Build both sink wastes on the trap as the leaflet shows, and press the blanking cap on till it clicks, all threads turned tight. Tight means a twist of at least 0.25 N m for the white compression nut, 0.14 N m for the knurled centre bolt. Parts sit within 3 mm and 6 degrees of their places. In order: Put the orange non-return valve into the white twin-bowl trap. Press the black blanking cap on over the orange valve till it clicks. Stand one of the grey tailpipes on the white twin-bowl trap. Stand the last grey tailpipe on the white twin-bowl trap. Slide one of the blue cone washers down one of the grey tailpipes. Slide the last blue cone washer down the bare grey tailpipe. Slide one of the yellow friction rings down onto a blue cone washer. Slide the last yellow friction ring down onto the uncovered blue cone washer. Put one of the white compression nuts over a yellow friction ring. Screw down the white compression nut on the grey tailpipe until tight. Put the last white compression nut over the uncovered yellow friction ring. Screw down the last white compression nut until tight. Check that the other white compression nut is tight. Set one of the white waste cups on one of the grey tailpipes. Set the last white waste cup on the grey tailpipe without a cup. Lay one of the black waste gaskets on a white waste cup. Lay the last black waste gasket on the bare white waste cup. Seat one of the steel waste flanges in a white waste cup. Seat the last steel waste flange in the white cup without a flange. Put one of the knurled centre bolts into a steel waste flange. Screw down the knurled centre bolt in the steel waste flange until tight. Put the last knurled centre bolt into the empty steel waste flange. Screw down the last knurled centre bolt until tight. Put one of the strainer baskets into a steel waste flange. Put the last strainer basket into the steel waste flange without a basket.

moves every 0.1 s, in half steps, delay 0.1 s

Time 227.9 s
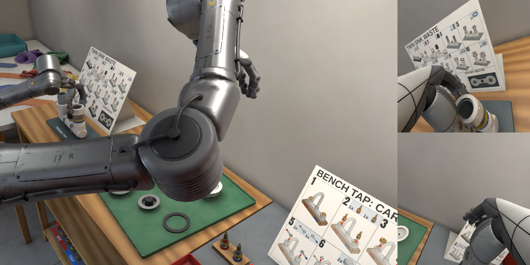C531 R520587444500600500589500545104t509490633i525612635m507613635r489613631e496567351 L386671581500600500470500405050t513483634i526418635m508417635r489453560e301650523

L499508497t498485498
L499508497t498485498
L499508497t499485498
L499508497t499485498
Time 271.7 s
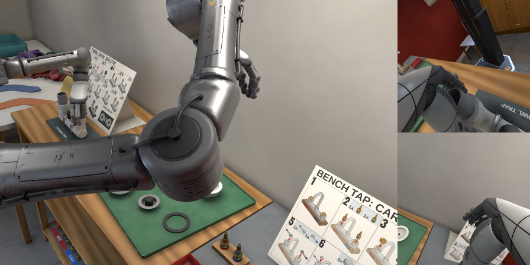C531 R520587444500600500589500545104t509490633i525612635m507613635r489613631e496567350 L386682581499600500489500599065t512489634i526408636m507409635r489457571e324624549

L494468499501502498500e497472510
L495452497e491446516
L496438498500498500500e490430518
L496430503500488500500e487420516
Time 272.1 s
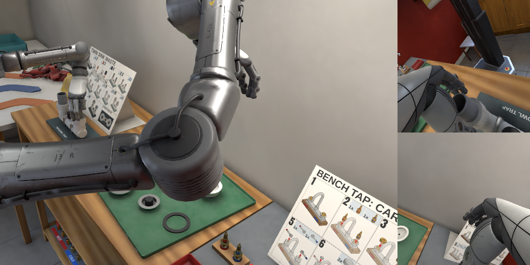C531 R520586444500600500589500545104t509490633i525612635m507613635r489613631e496567350 L386675581500600501490499599065t512489634i526408636m507409635r489457571e322618551

L492432507498478499500e484424512
L489446512498470499500e480448503
L487464516498466499500t500502500i500499500m500498500
L487478516500464500500i500498500m500497500
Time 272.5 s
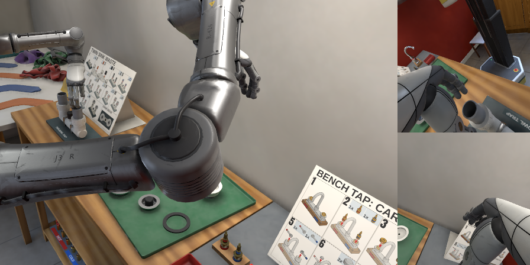C531 R520587444500600500589500545104t509490633i525612635m507613635r489613631e496567350 L384663583500600500473500596065t512489634i526408636m507409635r489457571e317602553

L487486516500464500500t500502500
L488490514501464498500
L488492514501464498500t500501500
L486496513500464500500
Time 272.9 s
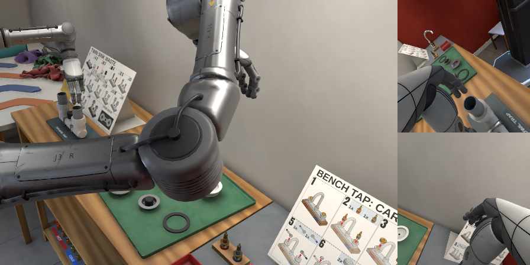C531 R520587444500600500589500545104t509490633i525612635m507613635r489613631e496567350 L382661587500600500449500586069t512491634i526407636m507406635r489457571e312598552

L486496513500464500500
L486498513501464498500
L486496513501466498500
L486498513500466500500
